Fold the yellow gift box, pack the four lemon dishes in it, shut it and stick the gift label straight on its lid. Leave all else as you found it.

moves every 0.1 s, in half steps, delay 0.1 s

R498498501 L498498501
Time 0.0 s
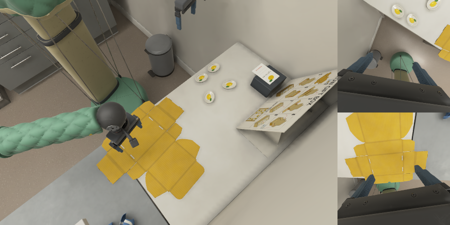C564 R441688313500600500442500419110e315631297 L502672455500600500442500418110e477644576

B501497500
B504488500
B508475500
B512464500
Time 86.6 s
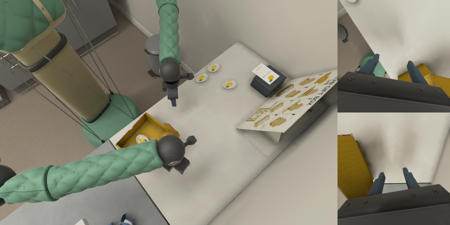C564 R485699289500600500578500438050e361631264 L487714378500600500508500400081e472652503

L568496580499470498500e501476556
L572496583502470499500e500474554
L571498581502470499500e499474548
L569504582500470500500e497476544
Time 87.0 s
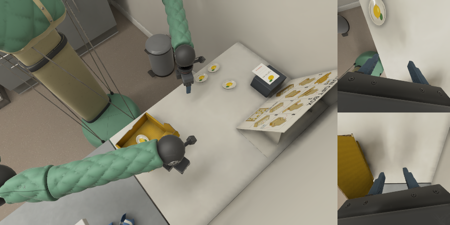C564 R485699289500600500578500438050e361631264 L502714395500600500529500404081e471646517

L568512580500470500500e494480541
L567526579499472498500e494486532
L560536571501476497500e493492523
L547534558502484499500
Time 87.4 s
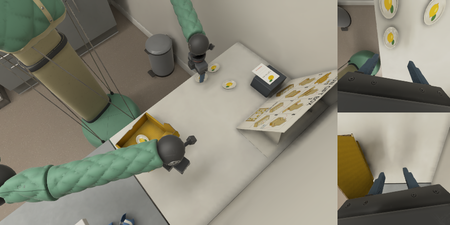C564 R485699290500600500578500438050e361631264 L517720411500600500548500412081e469641527

L533524543
L517510520
hold
L497496499
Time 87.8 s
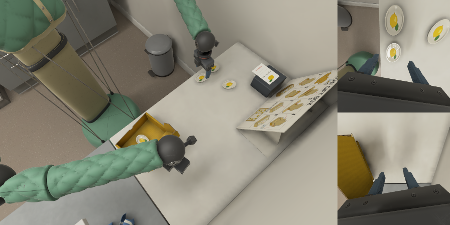C564 R485699289500600500578500438050e361631264 L522724417500600500551500414081e469640529

hold
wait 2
L496528500
L494556501498502501500
L492566502
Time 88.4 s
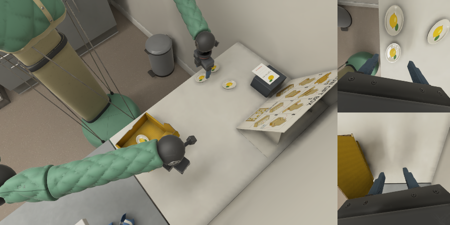C564 R485699289500600500578500438050e361631264 L521728417500600500550500413081e467643528

L497552502
L497538499
L497524499
L497508499
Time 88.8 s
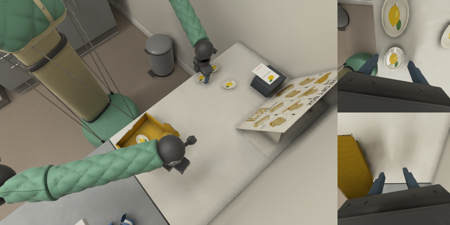C564 R485699289500600500578500438050e361631264 L521738417500600500550500413081e465647525

L498500501
hold
L498496501500500500460
L497496499500500500460
L497496499499500498460
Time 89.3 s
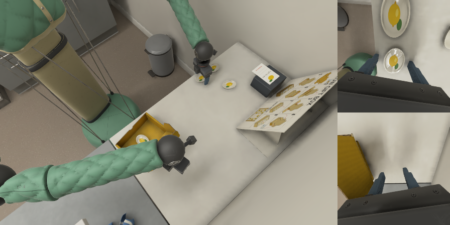C564 R485699289500600500578500438050e361631264 L521739417500600500550500413081e465647525

L497496499499500498466
hold
hold
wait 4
L497450499
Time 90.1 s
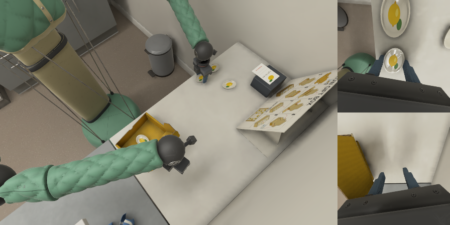C564 R485699289500600500578500438050e361631264 L521739417500600499550499413052e465647525

L497404499502502499500e524468509
L493382493502514499500e531458509
L483394480501524502500e529468498
L460422454501530502500e523492476
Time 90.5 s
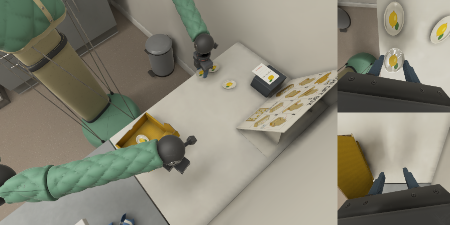C564 R485699289500600500578500438050e361631264 L520722416501600500544500410052e470638530

L441456430500530500500e517516455
L426484417500530500500e511534437
L426492414500530500500e508538429
L422498411501530502500e506540426
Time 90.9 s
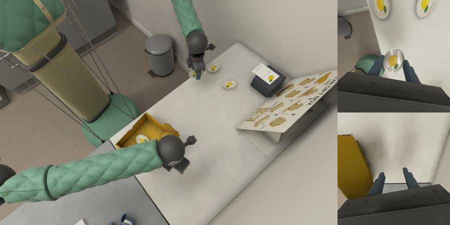C564 R485699289500600500578500438050e361631264 L510714404501600500526500403052e472641524

L424496413500530500500e506538421
L421498412500530500500e505538420
L425496415500528500500e504536418
L424498413498528501500e503534414
